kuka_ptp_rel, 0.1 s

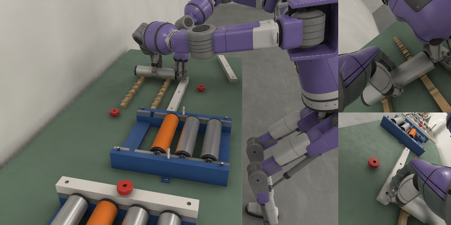R joints 131 35 -120 98 -53 37 126, 484 -39 843, 0 0 -100, -4 100 0, 17, tips 15 31 124, 24 63 126, 7 63 126, -10 40 65. L joints 110 9 -85 45 114 -66 -64, 608 -42 845, -2 0 -100, 4 100 0, 42, tips 15 -18 125, 21 -74 125, 4 -75 125, -12 -74 121. Torso joints 367. Base. Camera 303 1131 1345, 18 -84 -51, -98 -21 1

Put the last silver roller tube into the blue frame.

R: PTP_REL {A1 0.60, A2 0.68, A3 -0.68, A4 1.69, A5 -0.70, A6 -0.78, A7 0.85}
R: GRIP(17.6)
L: GRIP(26.9)
